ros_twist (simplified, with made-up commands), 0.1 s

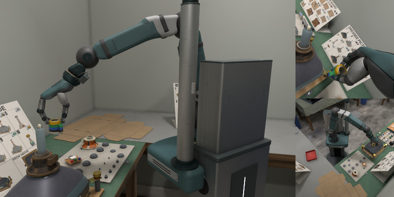R 225 504 243, 0 2 -100, 34 94 2, 31, tips 19 21 124, 23 68 126, 6 67 125. Base. Camera -579 631 473, 83 -51 -21, -52 -85 0

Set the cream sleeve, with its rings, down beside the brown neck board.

twist: {linear: {x: 0.108, y: -0.044, z: -0.206}, angular: {x: -0.02, y: 0.05, z: -0.21}}
gripper: {position: 0.016}
thumb: {thumb_x: -0.019, thumb_y: 0.005, thumb_z: 0.001}
index: {index_x: 0.000, index_y: 0.000, index_z: 0.000}
middle: {middle_x: -0.005, middle_y: 0.011, middle_z: 0.004}
cmd_vel: {linear: {x: 0.000, y: 0.000}, angular: {z: 0.00}}
